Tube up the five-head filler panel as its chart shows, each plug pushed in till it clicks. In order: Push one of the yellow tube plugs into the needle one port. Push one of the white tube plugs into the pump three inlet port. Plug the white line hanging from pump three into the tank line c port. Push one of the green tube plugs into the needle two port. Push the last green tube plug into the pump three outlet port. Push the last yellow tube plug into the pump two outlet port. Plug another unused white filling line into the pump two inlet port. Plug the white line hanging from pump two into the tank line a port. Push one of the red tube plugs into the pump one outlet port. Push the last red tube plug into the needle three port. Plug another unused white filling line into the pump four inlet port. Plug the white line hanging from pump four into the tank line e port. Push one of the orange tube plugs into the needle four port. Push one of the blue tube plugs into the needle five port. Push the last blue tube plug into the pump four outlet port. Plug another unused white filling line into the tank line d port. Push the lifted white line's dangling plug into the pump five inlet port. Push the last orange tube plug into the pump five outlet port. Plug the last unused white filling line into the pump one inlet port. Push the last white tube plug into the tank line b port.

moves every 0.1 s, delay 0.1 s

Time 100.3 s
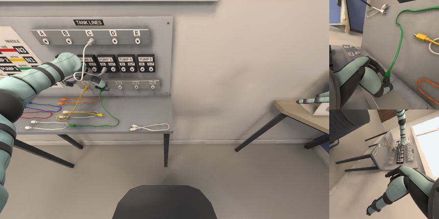C549 R609558303512588545403500525060t513489603i513589604m505536563e634557222 L405606380471585544406465505004t517472590i515451592m506462552e395551294 E500543

L500500505
L500500505
L500500505
L500499504
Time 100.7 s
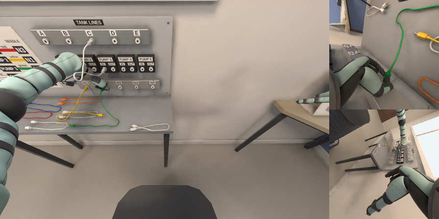C549 R609558303512588545403500525060t513489603i513589604m505536563e634557221 L406606381471585544406465505004t518473590i515451592m506462552e396551294 E500543

hold
hold
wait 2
L500500500t497484491i503516490
L500500497t497487493i503513492
